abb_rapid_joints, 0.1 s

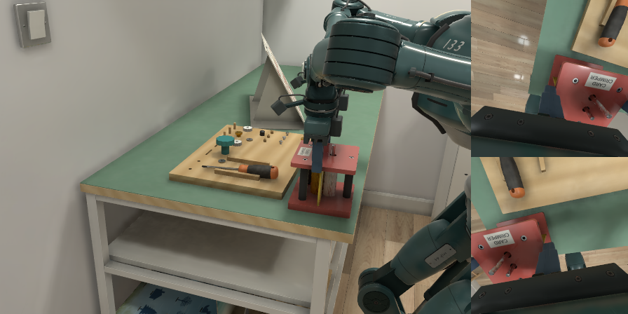R joints 103 35 -105 125 -84 75 94, 337 -84 921, -2 6 -100, -11 -99 -6, 0. L joints 108 33 -110 121 -80 71 78, 352 86 920, -3 -5 -100, -9 -99 6, 0. Torso joints 357. Base. Camera 351 989 1310, 18 -90 -39, -98 -20 1
T_ROB_R: MoveAbsJ [103.4,34.8,-104.6,124.6,-83.5,74.5,93.6], vmax, fine, tool0;
T_ROB_R: g_MoveTo 0.0;
T_ROB_L: MoveAbsJ [107.6,33.1,-109.8,120.9,-80.0,71.2,78.1], vmax, fine, tool0;
T_ROB_L: g_MoveTo 0.0;
Set_torso [356.9];
Set_base [0.0,0.0,0.0];

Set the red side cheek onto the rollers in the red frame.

T_ROB_R: MoveAbsJ [103.4,37.6,-104.6,126.1,-83.8,74.3,92.4], vmax, fine, tool0;
T_ROB_L: MoveAbsJ [107.7,35.7,-109.8,121.9,-80.1,71.1,76.6], vmax, fine, tool0;
T_ROB_L: g_MoveTo 0.3;
Set_base [0.0,0.1,0.0];
